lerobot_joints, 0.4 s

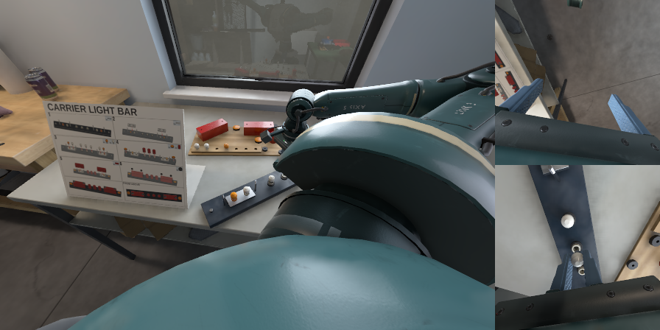R joints 73 117 -86 134 -92 76 -49, 217 -443 80, 0 0 -100, 92 -39 0, 19. L joints 124 42 -108 88 114 -97 44, 482 231 286, 0 0 -100, 0 100 0, 110. Torso joints 346. Base. Head -52 46. Camera 79 -63 476, 43 -55 -72, -78 -62 0
{"right_j1.pos": 72.6, "right_j2.pos": 117.0, "right_j3.pos": -85.8, "right_j4.pos": 134.5, "right_j5.pos": -92.5, "right_j6.pos": 76.2, "right_j7.pos": -49.1, "right_grip.pos": 17, "left_j1.pos": 123.8, "left_j2.pos": 42.2, "left_j3.pos": -107.8, "left_j4.pos": 88.4, "left_j5.pos": 114.4, "left_j6.pos": -96.5, "left_j7.pos": 43.7, "left_grip.pos": 100, "t1.pos": 346.4, "forward.pos": 0.0, "left.pos": 0.0, "turn_left.pos": 0.0, "pan.pos": -51.5, "tilt.pos": 45.8}

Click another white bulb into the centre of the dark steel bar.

{"right_j1.pos": 71.6, "right_j2.pos": 116.9, "right_j3.pos": -87.7, "right_j4.pos": 134.5, "right_j5.pos": -94.1, "right_j6.pos": 74.1, "right_j7.pos": -48.8, "right_grip.pos": 10, "left_j1.pos": 123.8, "left_j2.pos": 42.2, "left_j3.pos": -107.8, "left_j4.pos": 88.4, "left_j5.pos": 114.3, "left_j6.pos": -96.5, "left_j7.pos": 43.7, "left_grip.pos": 100, "t1.pos": 346.3, "forward.pos": -0.1, "left.pos": 0.2, "turn_left.pos": 0.0, "pan.pos": -51.5, "tilt.pos": 45.8}
